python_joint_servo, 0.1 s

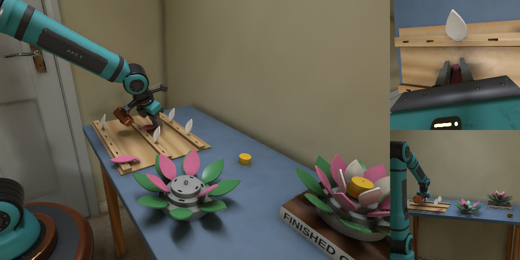R joints 6 -7 129 20 35 153, 620 -12 24, 43 15 -89, 16 -98 -9, 24. Camera 204 -792 406, 56 71 -42, 79 -61 2
arm.servo_j([0.098, -0.119, 2.246, 0.344, 0.608, 2.665])
arm.gripper.move(0.024)

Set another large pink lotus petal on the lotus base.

arm.servo_j([0.099, -0.129, 2.235, 0.335, 0.627, 2.676])
